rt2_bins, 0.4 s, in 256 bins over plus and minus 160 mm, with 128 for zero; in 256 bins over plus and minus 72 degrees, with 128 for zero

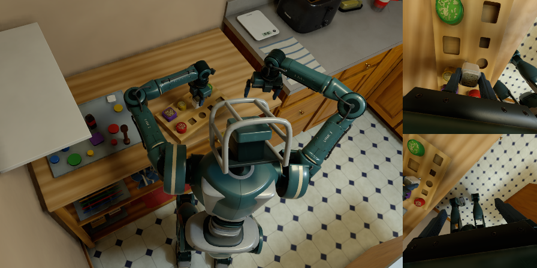R 386 -123 291, 1 0 -100, 0 -100 0, 110. L 479 121 114, 0 0 -100, -80 -61 0, 39. Base. Camera -431 215 1299, 52 -8 -85, 0 -100 10

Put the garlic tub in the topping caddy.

0 128 128 128 128 128 128 0 166 62 129 128 129 136 188 128 128 128
